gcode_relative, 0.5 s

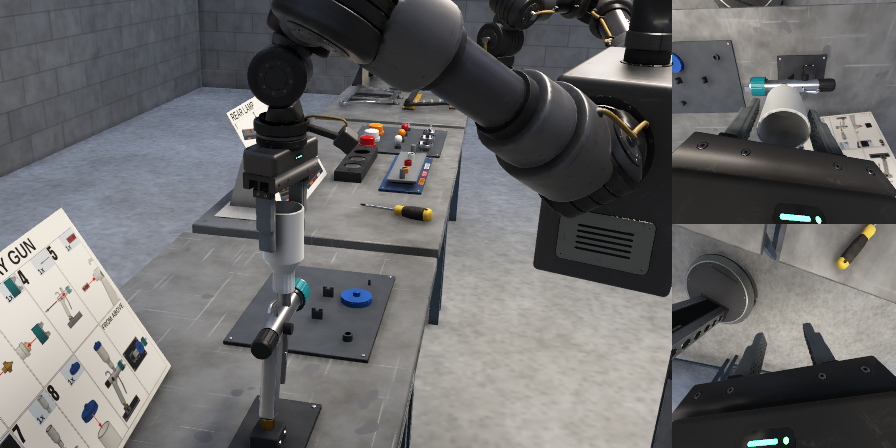R 379 -391 246, 0 0 -100, 73 -68 0, 52. L 417 371 274, 0 0 -100, -5 100 0, 65. Base. Camera -68 1100 624, 45 -82 -36, -87 -49 2

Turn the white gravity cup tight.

T2 G91 G1 X-0.5 Y-0.4 Z-0.3 A0.0 B0.0 C64.5 S65.0
